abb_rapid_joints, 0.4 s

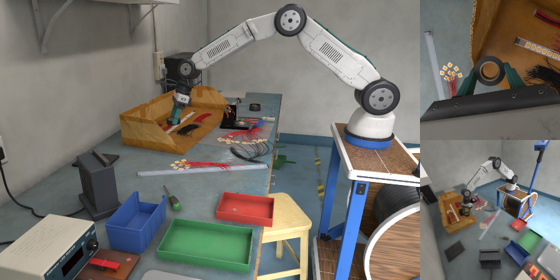R joints -3 47 75 14 42 -36, 1031 41 135, 29 17 -94, 49 -87 0, 59. Camera 567 1207 538, 23 -90 -37, -97 -25 0
MoveAbsJ [-2.6,46.8,74.6,13.7,41.6,-35.8], vmax, fine, tool0;
g_MoveTo 59.1;

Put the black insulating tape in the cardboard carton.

MoveAbsJ [-1.4,54.4,71.7,12.1,35.7,-28.9], vmax, fine, tool0;
g_MoveTo 49.1;
